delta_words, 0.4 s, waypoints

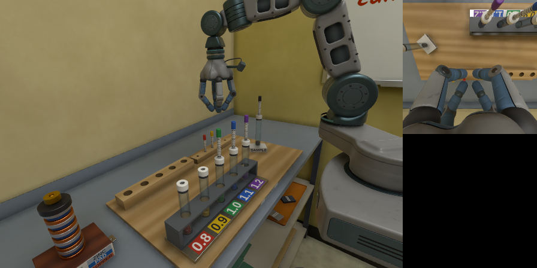R 48 174 712, 1 100 -1, -100 1 -8, 22, tips 0 -21 158, 21 0 158, 0 20 157, -20 0 157. Base. Camera 424, -2 36 93, 100 6 0

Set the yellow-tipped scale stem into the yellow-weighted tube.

R left 20 down 82 away 118 tipaway 0 open 1t500499500i500500500m500500500r499500500 B500500500
